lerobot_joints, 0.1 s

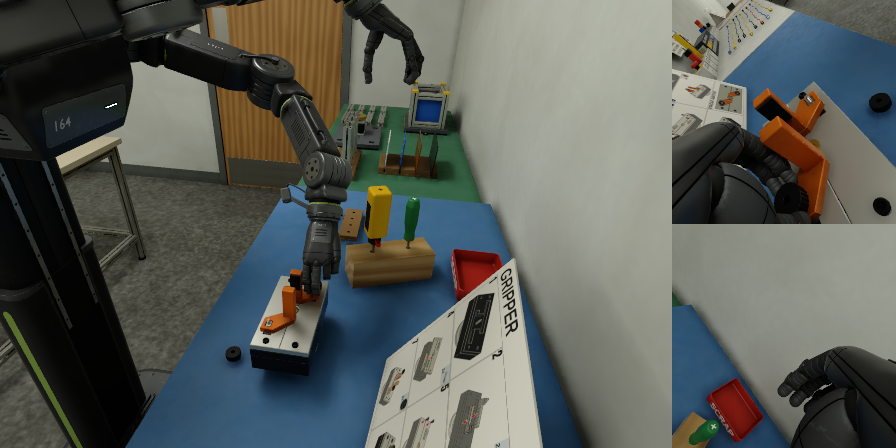R joints 106 -10 -89 49 77 -71 45, 623 142 441, 2 -1 -100, 96 29 1, 58, tips 12 4 105, 18 74 106, 3 75 106, -11 75 102, -23 77 91. L joints 74 15 -102 70 106 -38 -43, 528 -47 110, 0 0 -100, -9 100 0, 20, tips 13 -25 104, 19 -57 105, 5 -58 104, -9 -34 48, -18 -34 43. Torso joints 875. Base. Camera 646 -591 570, -13 85 -51, 99 16 3
{"right_j1.pos": 105.9, "right_j2.pos": -9.7, "right_j3.pos": -89.5, "right_j4.pos": 48.7, "right_j5.pos": 76.8, "right_j6.pos": -71.2, "right_j7.pos": 44.8, "right_grip.pos": 72, "right_thumb_x.pos": 12.4, "right_thumb_y.pos": 3.8, "right_thumb_z.pos": 104.6, "right_index_x.pos": 17.9, "right_index_y.pos": 74.5, "right_index_z.pos": 105.8, "right_middle_x.pos": 3.3, "right_middle_y.pos": 74.8, "right_middle_z.pos": 105.6, "right_ring_x.pos": -11.1, "right_ring_y.pos": 75.2, "right_ring_z.pos": 101.7, "right_little_x.pos": -23.3, "right_little_y.pos": 76.7, "right_little_z.pos": 91.1, "left_j1.pos": 73.9, "left_j2.pos": 15.4, "left_j3.pos": -102.2, "left_j4.pos": 69.8, "left_j5.pos": 106.2, "left_j6.pos": -38.5, "left_j7.pos": -43.0, "left_grip.pos": 25, "left_thumb_x.pos": 13.5, "left_thumb_y.pos": -24.7, "left_thumb_z.pos": 104.3, "left_index_x.pos": 19.4, "left_index_y.pos": -57.3, "left_index_z.pos": 104.7, "left_middle_x.pos": 4.6, "left_middle_y.pos": -57.8, "left_middle_z.pos": 104.4, "left_ring_x.pos": -8.6, "left_ring_y.pos": -34.2, "left_ring_z.pos": 47.7, "left_little_x.pos": -18.0, "left_little_y.pos": -34.5, "left_little_z.pos": 43.3, "t1.pos": 875.5, "forward.pos": 0.0, "left.pos": 0.0, "turn_left.pos": 0.0}

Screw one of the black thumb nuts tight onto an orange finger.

{"right_j1.pos": 105.9, "right_j2.pos": -9.7, "right_j3.pos": -89.5, "right_j4.pos": 48.5, "right_j5.pos": 76.8, "right_j6.pos": -71.2, "right_j7.pos": 44.7, "right_grip.pos": 73, "right_thumb_x.pos": 12.4, "right_thumb_y.pos": 3.9, "right_thumb_z.pos": 104.6, "right_index_x.pos": 17.9, "right_index_y.pos": 74.6, "right_index_z.pos": 105.8, "right_middle_x.pos": 3.3, "right_middle_y.pos": 74.6, "right_middle_z.pos": 105.5, "right_ring_x.pos": -11.0, "right_ring_y.pos": 75.0, "right_ring_z.pos": 101.7, "right_little_x.pos": -23.0, "right_little_y.pos": 76.0, "right_little_z.pos": 91.2, "left_j1.pos": 77.5, "left_j2.pos": 16.2, "left_j3.pos": -108.6, "left_j4.pos": 75.2, "left_j5.pos": 97.2, "left_j6.pos": -30.1, "left_j7.pos": -21.7, "left_grip.pos": 6, "left_thumb_x.pos": 12.0, "left_thumb_y.pos": -31.2, "left_thumb_z.pos": 102.3, "left_index_x.pos": 19.4, "left_index_y.pos": -53.8, "left_index_z.pos": 104.2, "left_middle_x.pos": 5.1, "left_middle_y.pos": -55.3, "left_middle_z.pos": 103.8, "left_ring_x.pos": -8.7, "left_ring_y.pos": -34.7, "left_ring_z.pos": 47.6, "left_little_x.pos": -17.6, "left_little_y.pos": -34.5, "left_little_z.pos": 43.3, "t1.pos": 875.6, "forward.pos": 0.0, "left.pos": 0.0, "turn_left.pos": 0.0}
